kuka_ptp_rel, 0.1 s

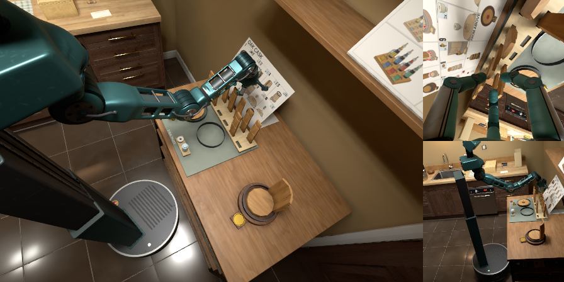R joints 13 49 69 9 -73 -164, 695 -84 226, 16 29 -94, -92 38 -4, 31, tips 0 -24 152, 21 12 152, -21 12 152. Torso joints 811. Base. Camera 34 -405 925, 43 26 -86, 68 -72 12

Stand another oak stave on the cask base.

PTP_REL {A1 -0.46, A2 -0.92, A3 -0.16, A4 -0.30, A5 1.67, A6 -0.10}
GRIP(31.5)
